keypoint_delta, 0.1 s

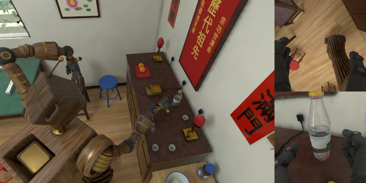R 371 1081 808, 82 18 54, 55 0 -84, 94, tips 0 -57 145, 23 55 147, 0 55 147, -23 55 147. L -449 886 888, 0 100 0, 83 0 -56, 126, tips 0 76 145, 23 -74 147, 0 -74 147, -23 -74 147. Camera 1191, 4 77 64, 100 -5 0

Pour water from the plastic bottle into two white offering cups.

R508502505506500491494500509t500507500i500496500m500496500r500496500 L500500500
